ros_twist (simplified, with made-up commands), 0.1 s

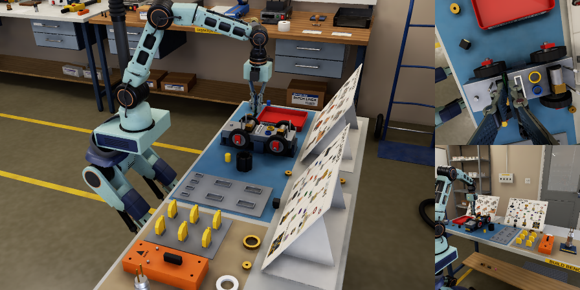R 521 110 158, -1 0 -100, 100 0 -1, 5. Base. Camera 922 -1273 848, -33 79 -51, 93 37 -3

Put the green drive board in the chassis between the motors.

twist: {linear: {x: 0.050, y: -0.074, z: -0.101}, angular: {x: 0.00, y: 0.00, z: 0.00}}
gripper: {position: 0.000}
cmd_vel: {linear: {x: 0.000, y: 0.000}, angular: {z: 0.00}}
